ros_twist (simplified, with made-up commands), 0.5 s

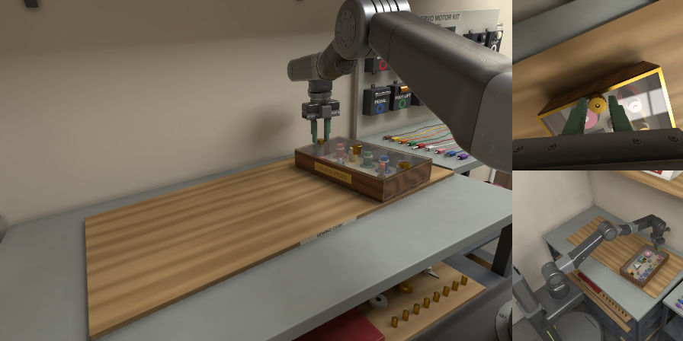R 794 -231 91, 0 0 -100, -22 -98 0, 31. Base. Camera 27 353 381, 85 -37 -38, -44 -90 -9

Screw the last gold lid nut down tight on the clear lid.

twist: {linear: {x: 0.001, y: 0.000, z: -0.001}, angular: {x: 0.01, y: 0.00, z: 1.96}}
gripper: {position: 0.031}
cmd_vel: {linear: {x: 0.000, y: 0.000}, angular: {z: 0.000}}
